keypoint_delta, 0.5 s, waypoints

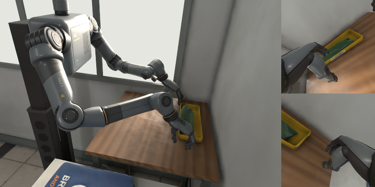R 206 568 631, 0 100 -1, 96 0 -28, 37, tips 17 20 123, 26 73 125, 6 73 125, -15 74 121. L 201 542 946, 1 100 -2, -98 1 21, 84, tips 16 3 124, 28 -97 125, 6 -97 125, -17 -97 121. Base. Camera 651, 2 47 88, 100 -5 0

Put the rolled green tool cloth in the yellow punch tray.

done
